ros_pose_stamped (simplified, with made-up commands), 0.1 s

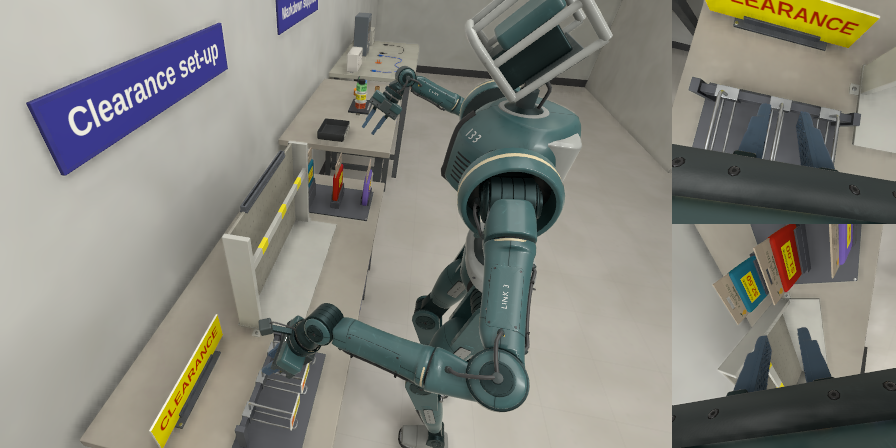R 422 -404 341, 47 29 -84, -87 0 -49, 30. L 457 449 147, 57 3 -82, 6 -100 1, 30. Base. Camera 220 861 900, 19 -76 -62, -96 -26 3
right_pose: {position: {x: 0.4216, y: -0.4038, z: 0.3411}, orientation: {x: -0.704, y: 0.650, z: -0.078, w: 0.276}}
right_gripper: {position: 0.0304}
left_pose: {position: {x: 0.4571, y: 0.4486, z: 0.1474}, orientation: {x: -0.954, y: -0.030, z: -0.298, w: 0.006}}
left_gripper: {position: 0.0296}
base: {forward: 0.0000, left: 0.0000, turn_left: 0.000}

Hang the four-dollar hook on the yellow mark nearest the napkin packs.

right_pose: {position: {x: 0.4266, y: -0.4506, z: 0.3195}, orientation: {x: -0.713, y: 0.651, z: -0.114, w: 0.232}}
left_pose: {position: {x: 0.4581, y: 0.4486, z: 0.1454}, orientation: {x: -0.954, y: -0.031, z: -0.298, w: 0.006}}
